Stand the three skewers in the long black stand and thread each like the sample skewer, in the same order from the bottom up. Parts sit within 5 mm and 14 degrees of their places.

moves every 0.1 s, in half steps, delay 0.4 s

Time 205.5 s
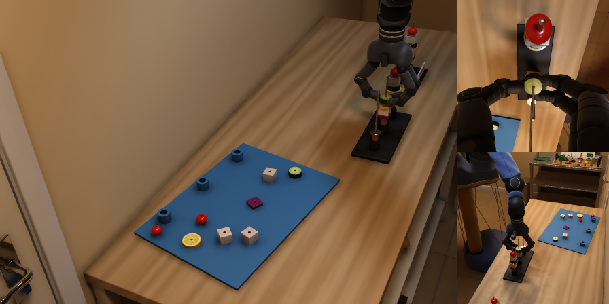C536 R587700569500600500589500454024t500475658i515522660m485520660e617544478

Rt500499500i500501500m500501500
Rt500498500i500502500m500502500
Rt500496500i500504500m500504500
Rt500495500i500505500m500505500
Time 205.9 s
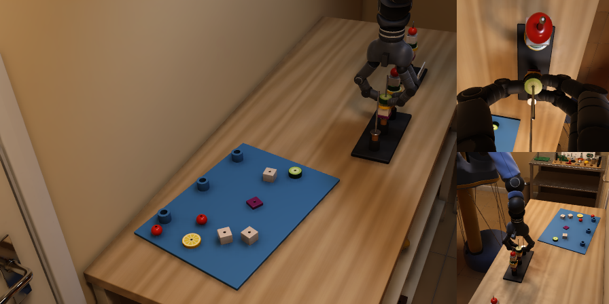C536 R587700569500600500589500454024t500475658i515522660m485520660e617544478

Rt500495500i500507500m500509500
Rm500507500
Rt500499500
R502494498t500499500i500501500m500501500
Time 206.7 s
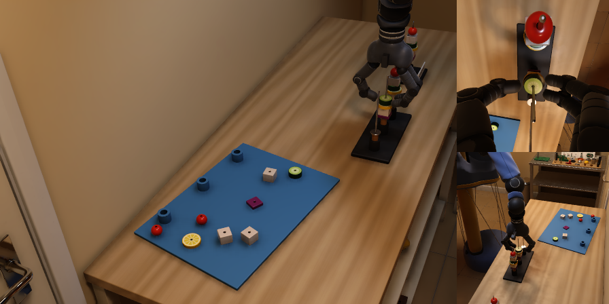C536 R587700569499600500589500454040t500468659i515530660m485529660e617544478

R484404481500504500500
R466420464500508500500
R444454447500512498500
R427484434498516498500
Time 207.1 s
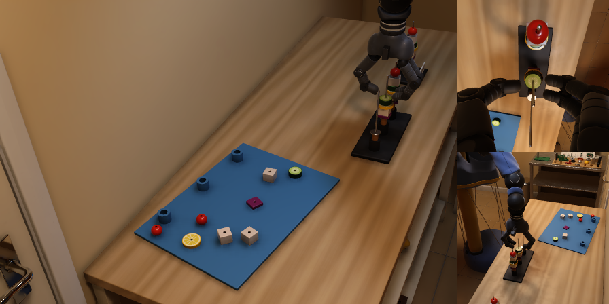C536 R586693569499600500589501454039t500468659i515530660m485530660e618539475

R419504427498518500500
R419508427500518500500
R421512427500518500500
R423516426498518500500
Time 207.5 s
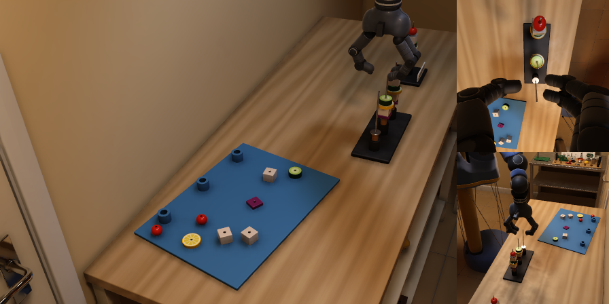C536 R579677562500600501586501449039t500469659i515530660m485530660e617529466

R423520426498518502500
R423522428500518502500
R423520428500518500500
R423520428498518500500
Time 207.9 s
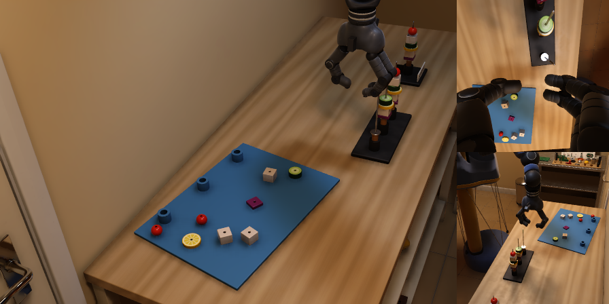C536 R562679547501600501578500438038t500469659i515530660m485530660e615527464

R423520428498518500500
R423522428500518502500
R423522426500518502500
R425520426500518500500
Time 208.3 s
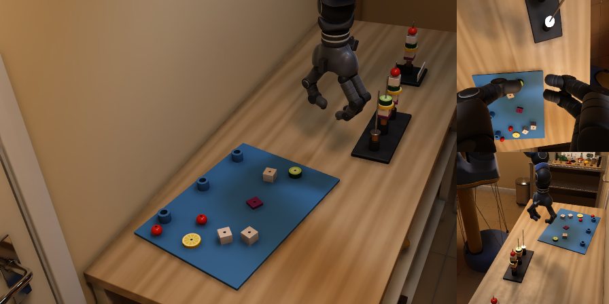C536 R545684532500600501569500428038t500469659i515530660m485530660e612529466

R425520428498518500500
R423520428498518502500
R423520428500518502500
R423520428500518500500
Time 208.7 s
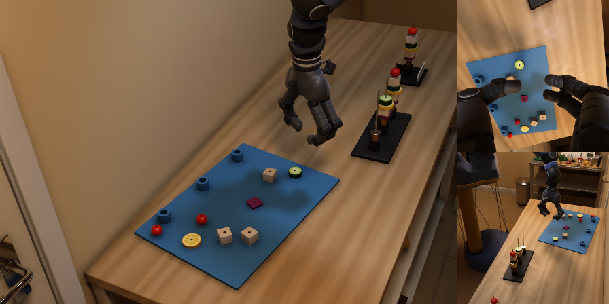C536 R528689517500600501559500419038t500469659i515530660m485530660e606533470

R423520426500518500500e439542519
R423520428498518502500e438542517
R423520428498518502500
R426522430500516502500
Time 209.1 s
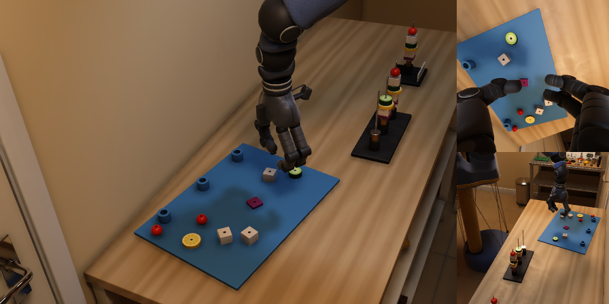C536 R512694502500600501547500412038t500469659i515530660m485530660e598539474

R436528438500512500500
R446532448498508502500
R463536461498504502500
R478534474
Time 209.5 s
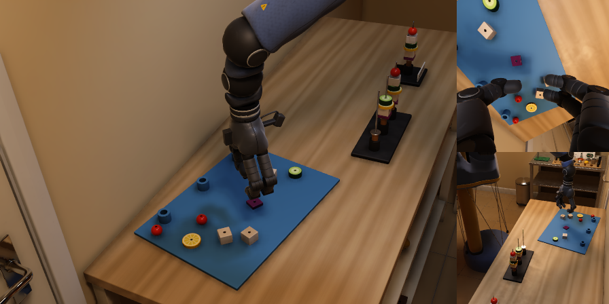C536 R495699487500600500535500406038t500469659i515530660m485530660e585547477

R489530486
R496524493
R502512498
hold
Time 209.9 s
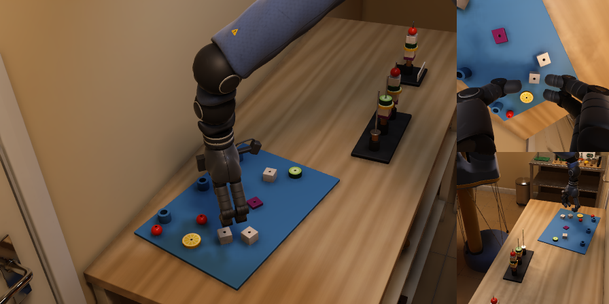C536 R483707477501600500528500404038t500469659i515530660m485530660e573554479

hold
R502496498
R502500498
R500514500
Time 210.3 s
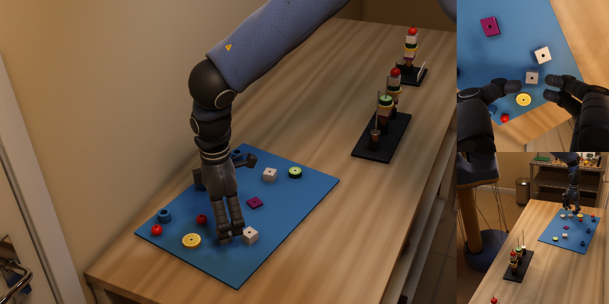C536 R481713475500600500529500404038t500469659i515530660m485530660e570559480

R500530500
R500540500e479532508
R502542500e479532508
R504532499e483528508
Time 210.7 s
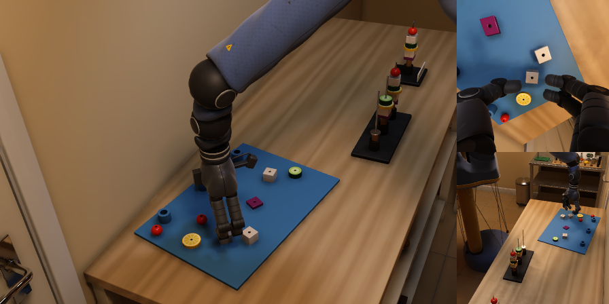C536 R481713475500600500529500404038t500469659i515530660m485530660e570559480

R503520497500502502500
R503508497
hold
hold
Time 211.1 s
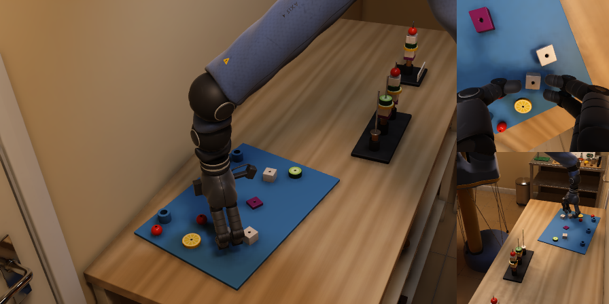C536 R480720475500600500529500404038t500469659i515530660m485530660e566564481

hold
Rt500505500i500495500m500495500
hold
Ri500495500m500495500
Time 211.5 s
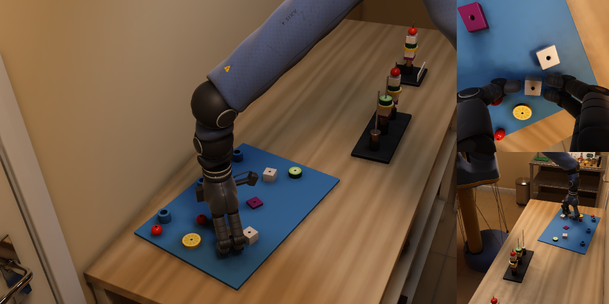C536 R481724475500600500528500404038t500469659i515530660m485530660e566566482

R502496498t500503500i500495500m500495500
Ri500495500m500495500
Rt500502500i500495500m500495500
Rt500499500i500499500m500499500
Rt500501499i500499499m500499499
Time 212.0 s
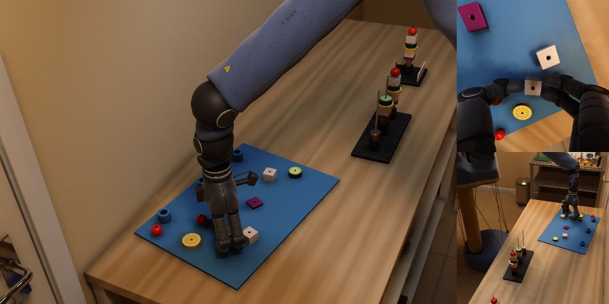C536 R481724475500600500528500404030t500473659i515525660m485525660e566566482

Rt500502498i500499499m500499499
hold
Rt500504499i500497499m500497499
Rt500503499
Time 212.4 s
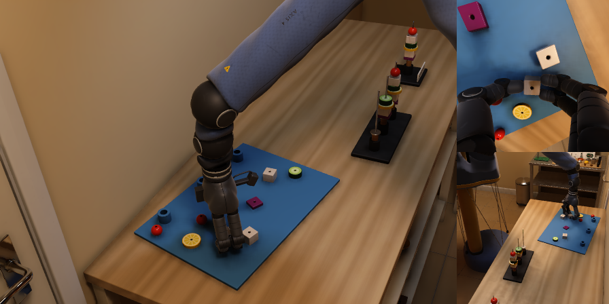C536 R481724475500600500528500404026t500474659i515522661m485522661e566566482

hold
Ri500497499
hold
hold
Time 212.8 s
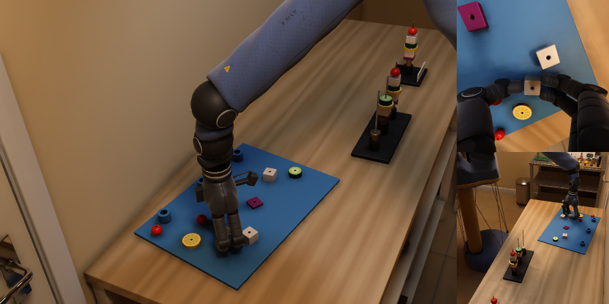C536 R481724475500600500528500404024t500475658i515521660m485521660e566566482

hold
hold
R503496497
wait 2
R502496500
hold
R502492500
R503488497
R503480497
R503474497
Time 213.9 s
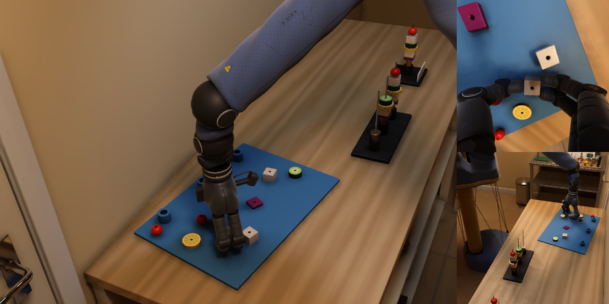C536 R481724475500600500528500404024t500475658i515521660m485521660e566566482

R502464498
R502456500
R512446508500498500500
R525440519500494500500
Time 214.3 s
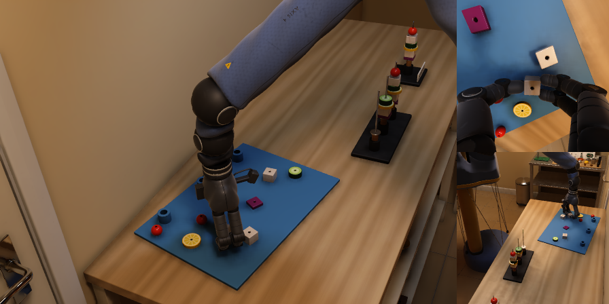C536 R481722475499600500528500404024t500475658i515521660m485521660e567565482

R549446539500488500500e543462493
R569456557502484498500
R580462567502482498500
R582466568500482500500
